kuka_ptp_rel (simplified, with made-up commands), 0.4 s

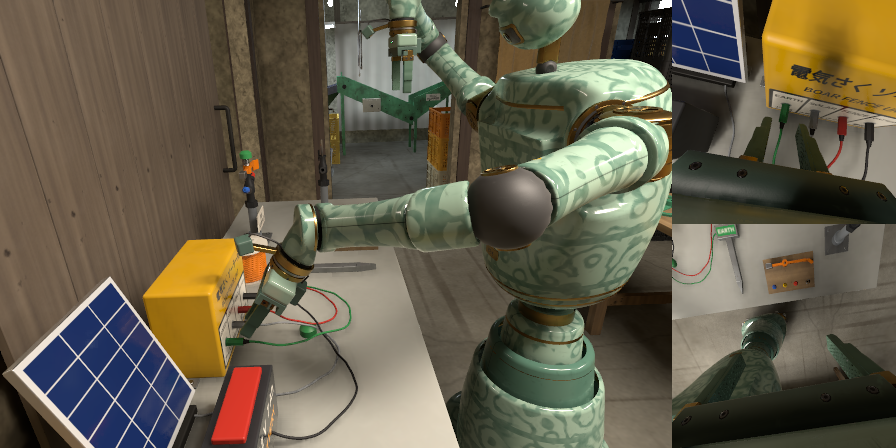R joints 165 59 -108 118 -96 140 -172, 308 -273 433, 0 0 -100, 0 -100 0, 110. L joints 96 36 -104 81 74 -58 73, 681 211 89, 58 -4 -81, -8 -100 0, 34. Torso joints 287. Base. Camera 571 813 499, -7 -93 -37, -100 9 -4

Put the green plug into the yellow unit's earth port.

R: PTP_REL {A1 0.05, A2 -0.01, A3 -0.06, A4 -0.10, A5 -0.07, A6 0.08, A7 -0.14}
L: PTP_REL {A1 7.21, A2 9.69, A3 -1.47, A4 20.75, A5 1.22, A6 -9.66, A7 11.41}
